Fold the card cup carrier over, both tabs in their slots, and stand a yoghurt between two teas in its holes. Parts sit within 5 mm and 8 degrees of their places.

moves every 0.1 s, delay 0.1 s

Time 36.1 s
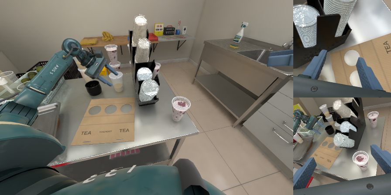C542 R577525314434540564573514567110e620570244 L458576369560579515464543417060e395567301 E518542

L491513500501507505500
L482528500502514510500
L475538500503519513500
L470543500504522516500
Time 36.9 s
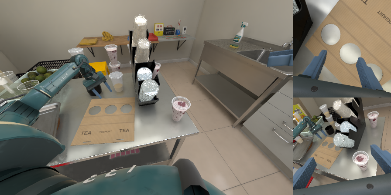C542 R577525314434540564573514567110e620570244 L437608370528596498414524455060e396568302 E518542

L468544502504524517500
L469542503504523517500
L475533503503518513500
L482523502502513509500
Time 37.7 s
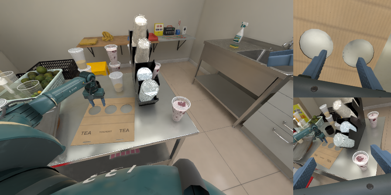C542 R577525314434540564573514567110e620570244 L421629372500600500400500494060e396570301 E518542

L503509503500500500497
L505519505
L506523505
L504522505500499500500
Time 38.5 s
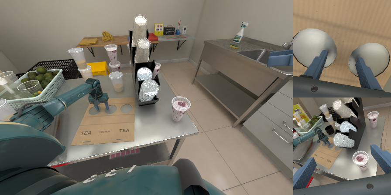C542 R577525314434540564573514567110e620570244 L424642375500600500400500493057e402575304 E518542

L500500500
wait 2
L499502500
L499504500
L500505500e503505499
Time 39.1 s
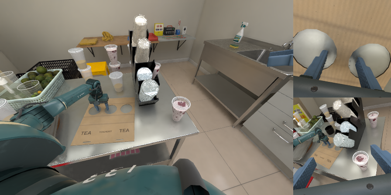C542 R577525314434540564573514567110e620570244 L424642375500600500400500493057e402575304 E518542

L500500500
hold
hold
hold
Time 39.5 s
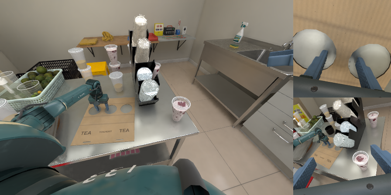C542 R577525314434540564573514567110e620570244 L424643375500600500400500493057e403576303 E518542

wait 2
L500500500500500500496
L500500499
hold
L500500501
hold
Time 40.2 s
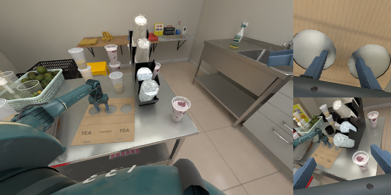C542 R577525314434540564573514567110e620570244 L424643374500600500400500493057e402576303 E518542

hold
L500500500500500500496
hold
L500500500500500500496
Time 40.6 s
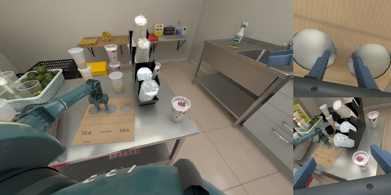C542 R577525314434540564573514567110e620570244 L424643375500600500400500493049e403576304 E518542

hold
L500500500500500500496
hold
L500500500500500500496
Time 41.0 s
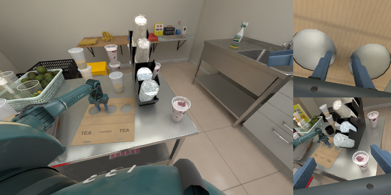C542 R577525314434540564573514567110e620570244 L424643375500600500400500493041e403576304 E518542

hold
L500500500500500500496
hold
L500500500500500500496
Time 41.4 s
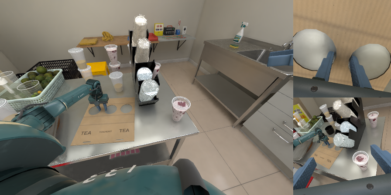C542 R577525314434540564573514567110e620570244 L424643375500600500400500493033e403576303 E518542

hold
L500500500500500500496
hold
hold
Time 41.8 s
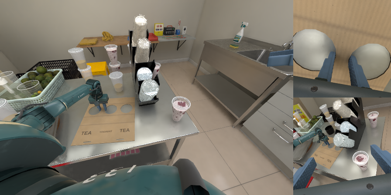C542 R577525314434540564573514567110e620570244 L424643375500600500400500493028e403576303 E518542

L499489492500497500500
L498476483501494500496
L497467475501491500500
L498462469500488500500
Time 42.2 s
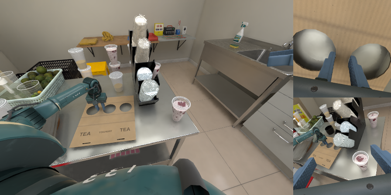C542 R577525314434540564573514567110e620570244 L423636370500600501401500487028e398574300 E518542

L501462464499485500500
L504466460499484499500
L506469458500483499500
L509471457500483499500
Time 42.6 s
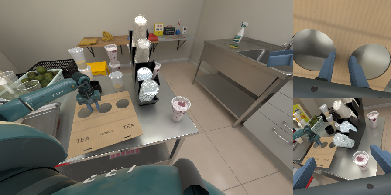C542 R577525314434540564573514567110e620570244 L423620353500600501406500465028e384563291 E518542

L510473457499483499500
L510474459499484499500
L508478467500487500500
L506483478500491500500
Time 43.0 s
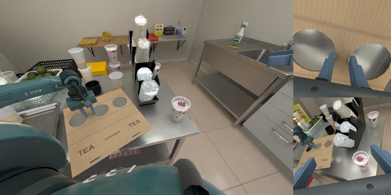C542 R577525314434540564573514567110e620570244 L427607333499600501419500441028e375541280 E518542

L503491489499495499500
L501497497
hold
hold
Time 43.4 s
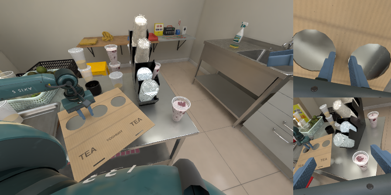C542 R577525314434540564573514567110e620570244 L428605330500600500422500438028e374538279 E518542

B500499503
B499496511
B497491522
B496486534
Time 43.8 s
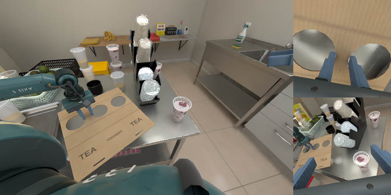C542 R577525314434540564573514567110e620570243 L428605330500600500422500438028e375538280 E518542

B496481545
B495477555
B494475562
B494473568
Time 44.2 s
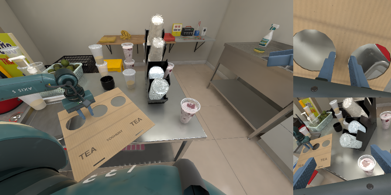C542 R577525314434540564573514567110e619570241 L428605330500600500422500438028e375538283 E518542

B494470573
B494469575
B493469575
B493470574
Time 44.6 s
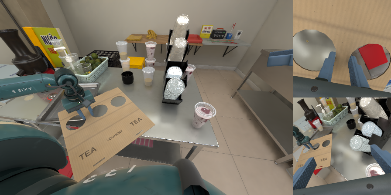C542 R577525314434540564573514567110e619570241 L428605330500600500422500438028e374538284 E518542

B494471571
B495474565
B495477558
B495480550
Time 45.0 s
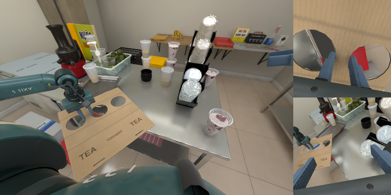C542 R577525314434540564573514567110e619570242 L428605330500600500422500438028e374538283 E518542

B496484541
B497488530
B498493518
hold
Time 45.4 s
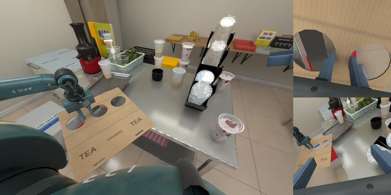C542 R577525314434540564573514567110e620570243 L428605330500600500422500438028e374538280 E518542

hold
hold
hold
hold
R494513503500500499460 L507501497500491500500
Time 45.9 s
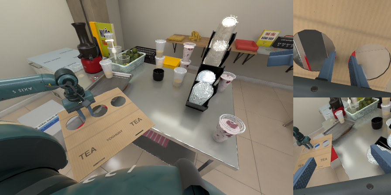C542 R577525314434540564573514567110e620570244 L428605330500600500422500438028e374538279 E518542

R487528507500500499460 L515502494500481500500
R481541509500501498460 L522505491500475499500
R478548509500501497462 L527508489500472499500
R476550509500501497500e484531488 L532511488500471500500
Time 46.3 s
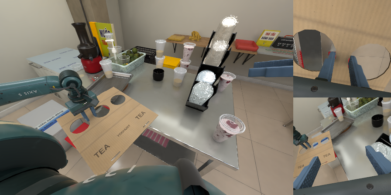C542 R571539317436542564574512566082e616580239 L435607327500600500444500417028e376547282 E518542

R475550509500501498500 L535513488500471500500
R475551509500501498500 L538515489500472500500
R476551508500501497500 L540517490500472499500
R476551508501501497500 L541519492501471499500
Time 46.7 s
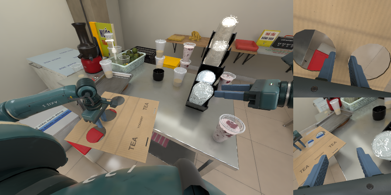C542 R562559321438544565575510565058e611590235 L449612322500600499480499402028e383563288 E518542

R476551509501501497500 L541520494501471500500
R476551511500501497500 L540521498500471500500e534530517
R477550512500501498500 L538521502500471500500e531518518
R478550513500501498500 L534521507501471499500e529515515
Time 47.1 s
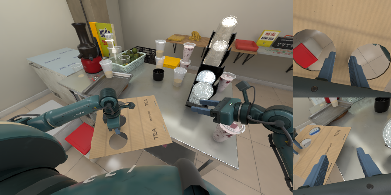C542 R549584326441546567577506564058e600601229 L469622320500600499530499405028e401582297 E518542

R480551514500502497500 L530522510501471499500e529518509
R481551516500502497500 L524522517501472500500
R482550518500501497500 L517522521501474500500
R484549521500501498500 L509523515501483500500
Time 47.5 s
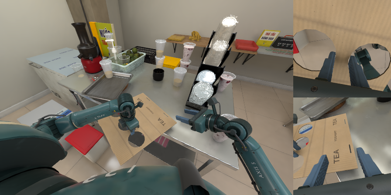C542 R540607333444548568578502562058e590607229 L481631326500600499568500426028e413589300 E518542

R486546521500502498500 L502523507501493499500
R490537517500501498500 L500520502
R494525513500501498500 L499515500
R498513507 L500508499
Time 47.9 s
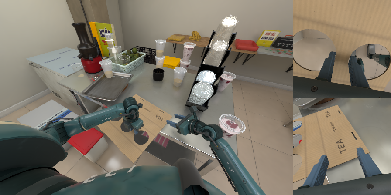C542 R535624341446550568579500562058e584609231 L483640329501600500576499435028e414591298 E518542

L499502500500500501500
hold
hold
hold
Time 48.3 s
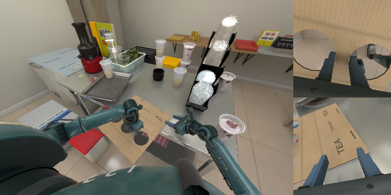C542 R534627343447550569579500561058e583610233 L483642329500600500576500435028e414592298 E518542

hold
R494507510
R487515519
R483518521500499500500e481500519 L500500500
R485518519
